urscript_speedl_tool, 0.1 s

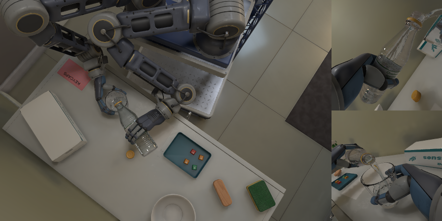R -171 974 229, 80 38 -46, -50 0 -87, 69, tips 12 -2 104, 18 80 105, 4 80 105, -11 78 102. L -100 916 104, -55 59 -60, 51 80 31, 37, tips 14 -16 104, 17 -67 105, 3 -65 106, -10 -69 102. Camera 1025, 1 98 20, 100 -1 0

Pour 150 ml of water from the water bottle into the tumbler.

speedl(in_tool([0.000, 0.000, 0.000, 0.00, 0.00, 0.00]), a=5) # right
rq_move(84) # right
set_thumb([0.000, 0.000, 0.000]) # right
set_index([0.000, 0.000, 0.000]) # right
set_middle([0.000, 0.000, 0.000]) # right
set_ring([0.000, 0.000, 0.000]) # right
speedl(in_tool([-0.001, -0.004, -0.004, -0.02, -0.02, 0.03]), a=5) # left
rq_move(184) # left
set_thumb([0.000, 0.000, 0.000]) # left
set_index([0.000, 0.000, 0.000]) # left
set_middle([0.000, 0.000, 0.000]) # left
set_ring([0.000, 0.000, 0.000]) # left
